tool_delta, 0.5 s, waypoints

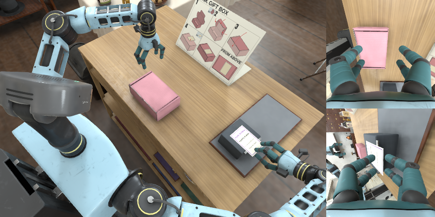R 370 770 288, -55 50 67, 31 86 -39, 19, tips 19 -19 130, 19 17 130, -19 17 130, -19 -18 130. L -63 659 673, 0 100 -1, 77 1 64, 77, tips 19 47 131, 19 -47 131, -19 -47 131, -19 47 132. Base. Camera 1715, -1 85 53, 100 1 0

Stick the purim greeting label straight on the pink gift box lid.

R499496520499500500504t500499501i500503501m500503501r500497501 L501500500500500500501t500500500i500501500m500500500r500500500 B500500500
